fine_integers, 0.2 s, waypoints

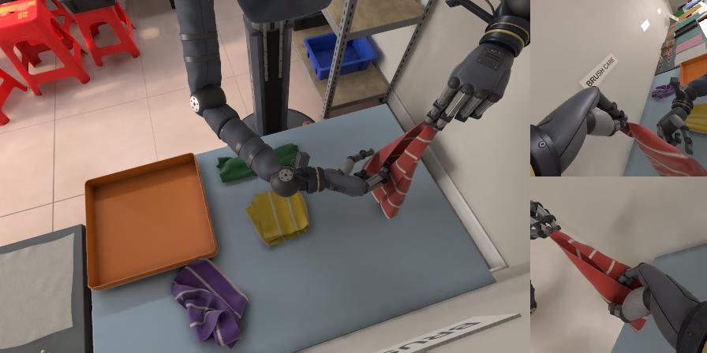R 548 73 211, -41 91 0, 91 41 0, 27, tips 15 26 124, 24 67 125, 6 68 125, -10 40 66, -22 39 60. L 590 104 399, 25 -35 -90, -53 73 -43, 0, tips 14 -39 125, 23 -46 124, 5 -47 126, -10 -43 56, -22 -42 50. Base. Camera 829 -262 847, -44 10 -89, 28 96 -3
54850,7255,21110,-8877,-13804,-8890,2714,1495,2556,12421,2376,6743,12525,645,6797,12529,-973,4018,6606,-2157,3936,5955,58998,10379,39875,-9033,28034,-6318,0,1396,-3941,12526,2286,-4631,12434,479,-4732,12583,-992,-4294,5593,-2167,-4174,5048,0,0,0

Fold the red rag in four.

54729,7040,19523,-8978,-13754,-8978,2698,1509,2538,12423,2379,6751,12528,644,6731,12512,-978,3998,6670,-2142,3945,5955,59059,10366,39817,-9141,27975,-6305,78,1634,-5830,11780,2151,-4222,12232,532,-3998,12119,-1043,-4146,5643,-2128,-4176,5042,4,-1,-2
